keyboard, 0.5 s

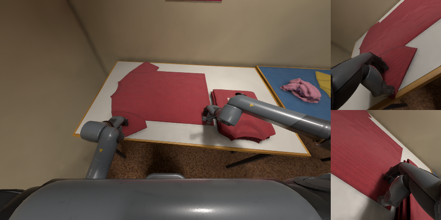R 252 576 344, 0 100 0, 9 0 100, 50, tips 17 14 124, 27 80 125, 6 80 125, -16 81 121. L -238 576 268, -1 100 -2, -7 -2 -100, 50, tips 17 -14 124, 27 -80 125, 6 -80 124, -16 -81 121. Base. Head 0 55. Camera 594, 0 82 57, 100 0 0

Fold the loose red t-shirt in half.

R> f3 index 0 1 2 L> f4 index 0 0 2 middle 0 0 2
